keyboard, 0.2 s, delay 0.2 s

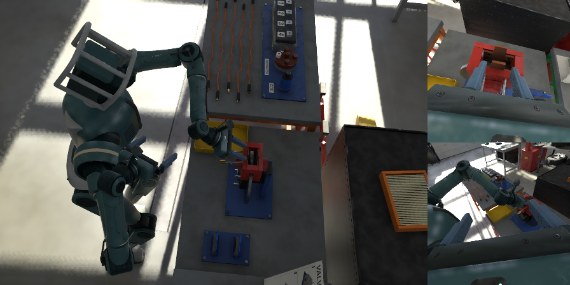R -114 1174 737, 54 34 77, 83 -8 -55, 110. L 181 1430 895, 82 57 -6, -8 1 -100, 46. Base. Camera 1742, 4 84 55, 100 -5 0

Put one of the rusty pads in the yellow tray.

L> d5 f3
